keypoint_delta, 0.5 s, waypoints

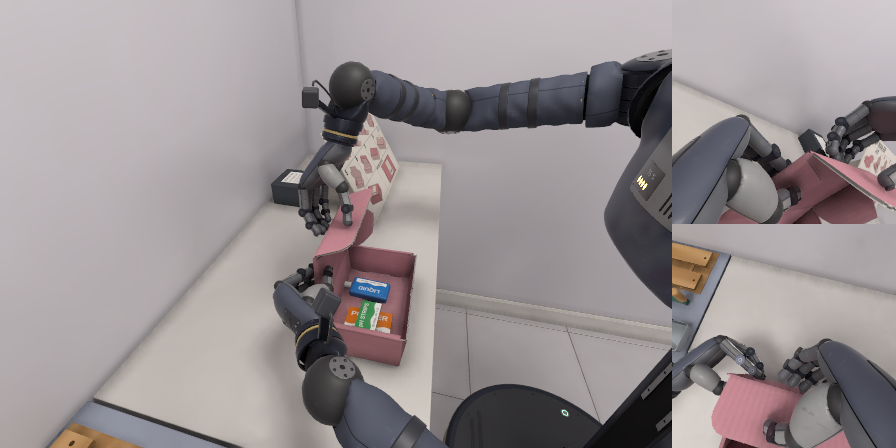R -20 310 458, 27 79 -55, -82 49 31, 46, tips 14 17 124, 21 78 125, 4 78 125, -12 79 121, -27 81 109. L -50 379 421, 33 14 93, 94 0 -34, 2, tips 15 -27 123, 21 -44 123, 4 -44 123, -12 -45 120, -27 -49 109. Base. Camera 543, -2 56 83, 100 4 0

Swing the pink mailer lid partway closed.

R499501497512501509500503503t501499501m500500500l500500500 L513506490502500499494500501t500503500i500497501m500497500r500496500l500497500 B500500500
